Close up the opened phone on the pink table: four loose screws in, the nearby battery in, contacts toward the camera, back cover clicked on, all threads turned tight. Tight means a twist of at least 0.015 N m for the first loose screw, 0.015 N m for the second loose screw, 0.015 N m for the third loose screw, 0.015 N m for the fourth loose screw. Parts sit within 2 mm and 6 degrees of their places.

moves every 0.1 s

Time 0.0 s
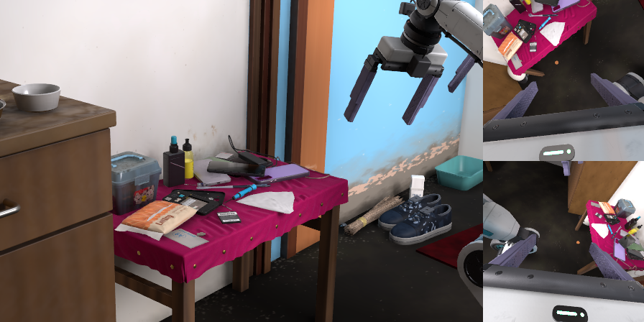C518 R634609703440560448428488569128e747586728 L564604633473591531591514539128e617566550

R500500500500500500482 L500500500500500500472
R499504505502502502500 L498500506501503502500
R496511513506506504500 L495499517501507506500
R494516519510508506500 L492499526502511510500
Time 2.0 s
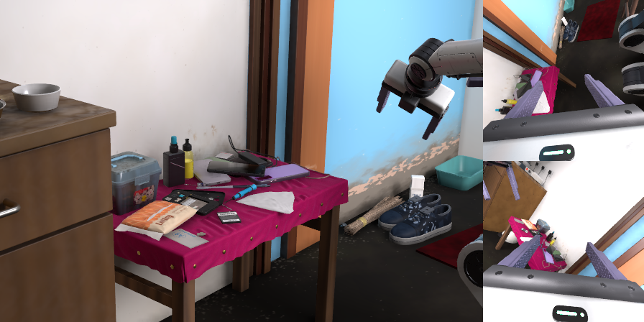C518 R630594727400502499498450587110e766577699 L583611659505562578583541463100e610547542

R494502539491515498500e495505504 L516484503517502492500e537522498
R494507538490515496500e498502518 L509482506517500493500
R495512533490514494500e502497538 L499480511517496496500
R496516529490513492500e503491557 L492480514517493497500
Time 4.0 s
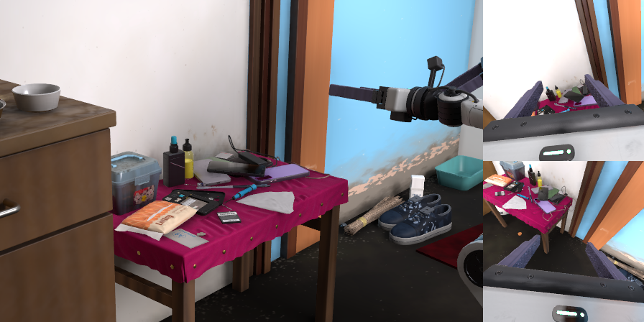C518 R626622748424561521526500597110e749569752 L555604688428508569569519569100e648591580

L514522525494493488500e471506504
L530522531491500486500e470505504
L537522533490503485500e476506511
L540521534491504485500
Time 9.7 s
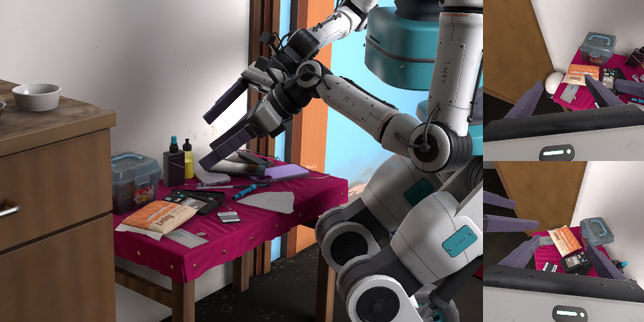C518 R485622675431561463452500588110e572569763 L480626637424564513517500599100e578598572

R500500501 L500500501 B503500462
B506500448
L500500501 B507500438
L500500501 B508500433
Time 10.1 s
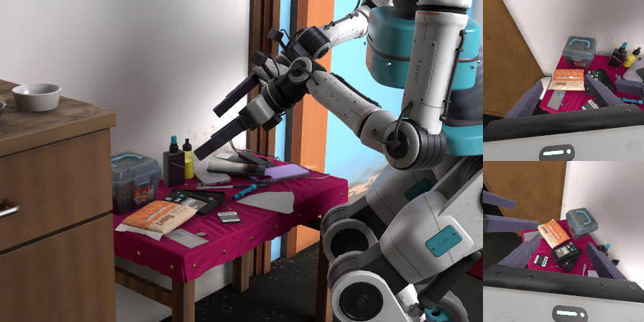C518 R489622691426561473466500594110e588569765 L479626654427564524532500595100e566598575

B507500434
R500500501 B506499439
B505499447
R500500500 B504500460
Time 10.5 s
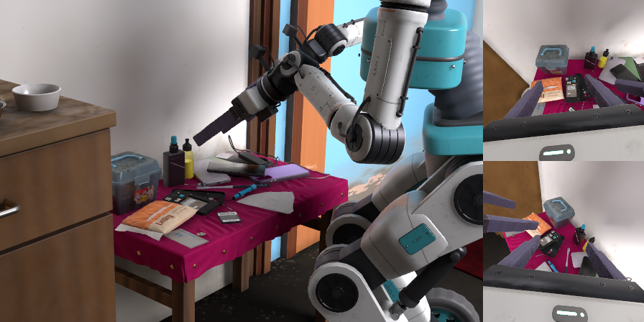C518 R498622711422561487484500599110e609569765 L480626676433564537549500587100e551598583

L500500499 B503500476
R499500499
R499500499 L500500499
hold
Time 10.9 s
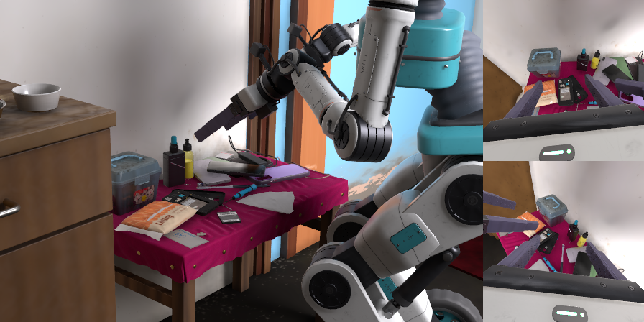C518 R499622715422561491488500599110e613569764 L481626681435564540552500585100e548598584

hold
hold
R500501500 L500501500
R500505500e500505500 L500505500e500505500
R500512500e500512500 L500512500e500513500
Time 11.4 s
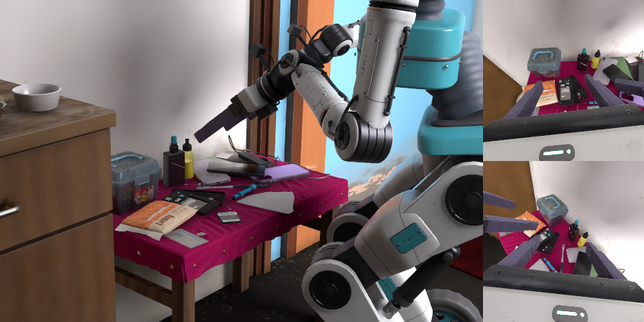C518 R499622714422561491488500599110e613570764 L481627681435564540552500585100e548599584

R500519500e500519500 L500519500e500519500
R500524500e500522499 L500524500e500521499
R500525500e501522499 L500525500e500521499
R500524500e501522499 L500523500e501520500
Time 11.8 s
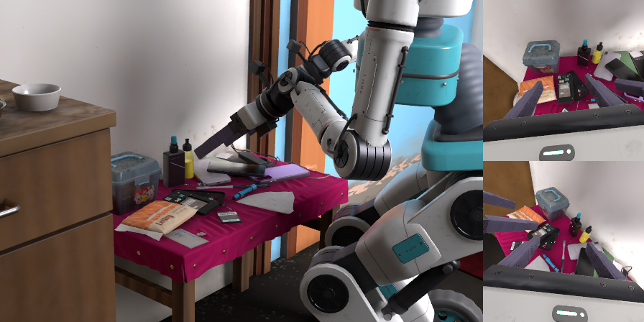C518 R499633714422561491488500599110e613579763 L481637681435564540552500585100e548607584

R500521500e500520500 L500521500e501520500
R500519500e500520500 L500519500e500520500
R500519500e500520500 L500520500e499520500
R500519500e500520500 L500520500e499520500
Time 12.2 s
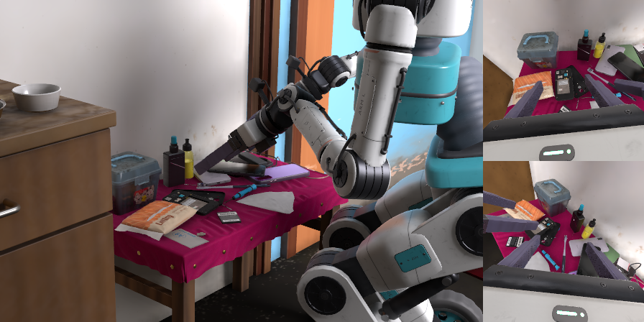C518 R499642714422561491488500599110e613588763 L481646681435564540552500585100e548616584

R500520500e500520500 L500520500e500520500
R500519500e500520500 L500519500e500520500
R500515500e499518502 L500515500e500520501
R500508500e499512503 L500508500e499515501
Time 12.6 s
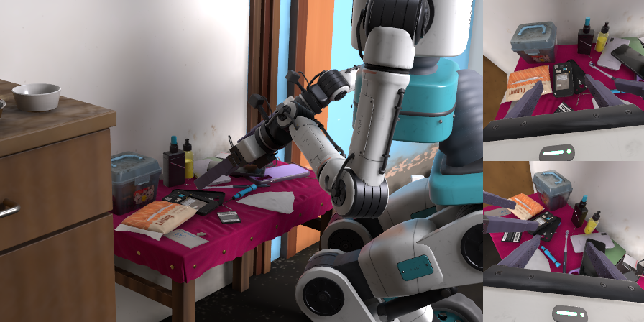C518 R499650714422561491488500599110e613597763 L481654681435564540552500585100e548625584

hold
hold
hold
hold
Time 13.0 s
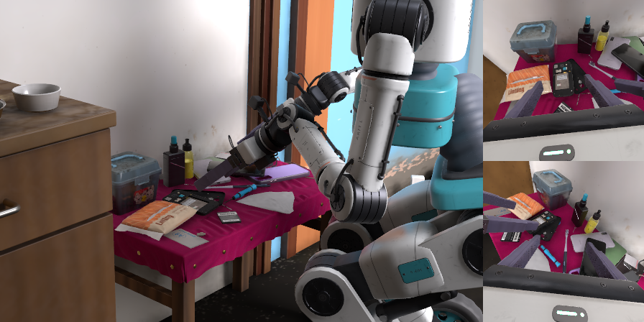C518 R499650714422561491488500599110e613598764 L481655681435564540552500585100e548627584

L500501500500500500460
L499502501500500500460
L498503503501500500460
L496505505502501500500
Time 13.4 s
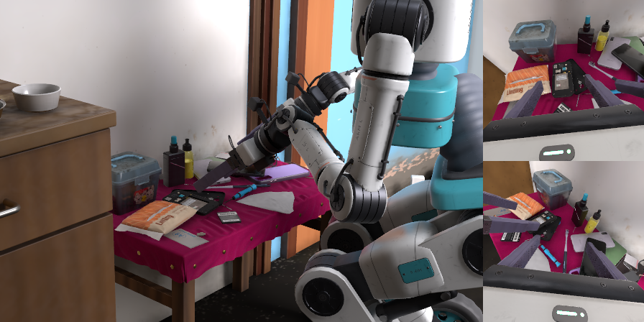C518 R499650714422561491488500599110e613598764 L480656682435564541553499585094e548627584

L495508507503502499500
L494510508503502499460
L494509508503501500460
L495510509503501500500
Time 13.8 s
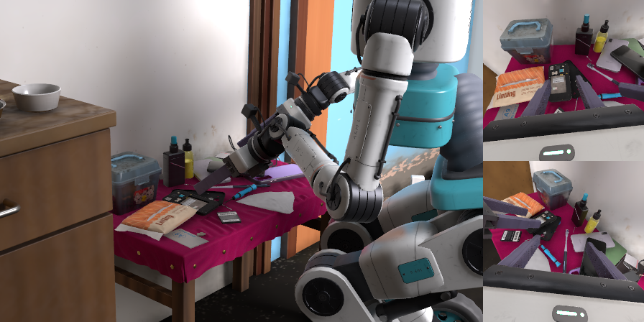C518 R499650714422561491488500599110e613598764 L478660685436562545554495584060e546627585

L494510509503502499500
L494510508503502499500
L494509507503502500500
L495509508
